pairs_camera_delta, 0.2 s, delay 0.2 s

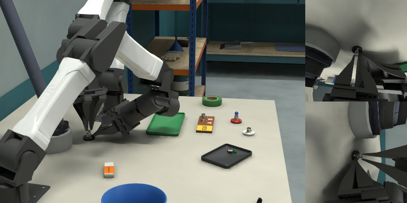R -152 87 1347, -75 42 50, -50 -87 -2, 0. L -170 65 1346, 17 98 -7, 89 -12 43, 10. Camera 517, -1 -95 -31

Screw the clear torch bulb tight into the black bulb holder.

R: position x=+0 y=+0 z=+0 | L: position x=+2 y=+0 z=+0 rotation rx=+0.0 ry=+46.0 rz=+14.6 grip=-2
